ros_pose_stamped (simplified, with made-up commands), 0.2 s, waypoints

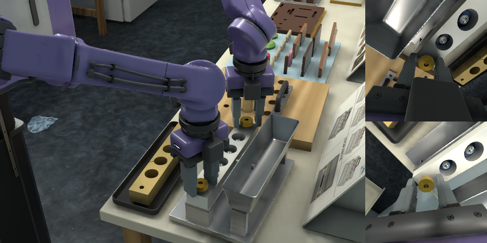R 527 40 105, 0 0 -100, 33 94 0, 37. L 503 268 104, -1 1 -100, -80 -60 0, 37. Base. Camera 901 -550 724, -47 68 -57, 83 55 -3
right_pose: {position: {x: 0.5268, y: 0.0401, z: 0.1047}, orientation: {x: 0.166, y: 0.986, z: 0.001, w: 0.000}}
right_gripper: {position: 0.0373}
left_pose: {position: {x: 0.5034, y: 0.2676, z: 0.1041}, orientation: {x: -0.895, y: 0.447, z: 0.004, w: 0.001}}
left_gripper: {position: 0.0368}
base: {forward: 0.0000, left: 0.0000, turn_left: 0.000}

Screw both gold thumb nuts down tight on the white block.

right_pose: {position: {x: 0.5269, y: 0.0407, z: 0.1051}, orientation: {x: 0.140, y: 0.990, z: 0.002, w: 0.001}}
left_pose: {position: {x: 0.5037, y: 0.2676, z: 0.1048}, orientation: {x: -0.906, y: 0.423, z: 0.003, w: 0.001}}
